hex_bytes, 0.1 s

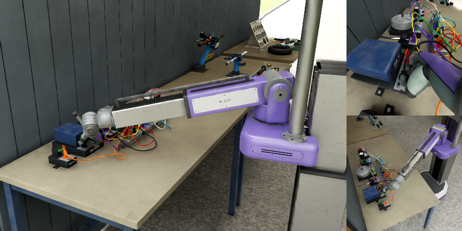R -403 761 1560, -58 80 18, 50 18 85, 0, tips 20 36 104, 19 58 102, 7 33 70, -8 29 63, -17 31 56. Base. Camera 805, 0 37 93, 100 -1 0

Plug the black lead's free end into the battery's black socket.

7F280881F800800800FFF800800800800800800800800800800800800800800800800800800
